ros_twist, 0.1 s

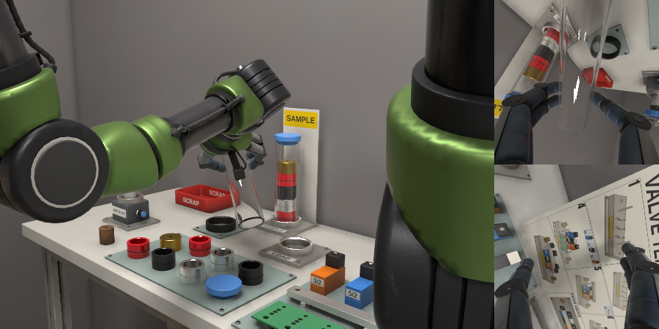R 618 -92 172, 72 10 -69, 69 -28 67, 126, tips 0 -75 146, 12 74 147, -12 74 147. L 658 310 150, 74 37 -56, -59 76 -27, 42, tips 0 29 144, 12 -30 146, -12 -31 146. Camera -72 -238 335, 80 57 -20, 58 -81 0

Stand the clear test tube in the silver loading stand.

right_twist: {linear: {x: 0.000, y: 0.000, z: 0.000}, angular: {x: 0.00, y: 0.00, z: 0.00}}
right_gripper: {position: 0.126}
right_thumb: {thumb_x: 0.000, thumb_y: 0.000, thumb_z: 0.000}
right_index: {index_x: 0.000, index_y: 0.000, index_z: 0.000}
right_middle: {middle_x: 0.000, middle_y: 0.000, middle_z: 0.000}
left_twist: {linear: {x: -0.002, y: -0.120, z: 0.046}, angular: {x: 0.51, y: -0.44, z: -0.19}}
left_gripper: {position: 0.028}
left_thumb: {thumb_x: 0.000, thumb_y: 0.000, thumb_z: 0.000}
left_index: {index_x: 0.000, index_y: 0.000, index_z: 0.000}
left_middle: {middle_x: 0.000, middle_y: 0.000, middle_z: 0.000}
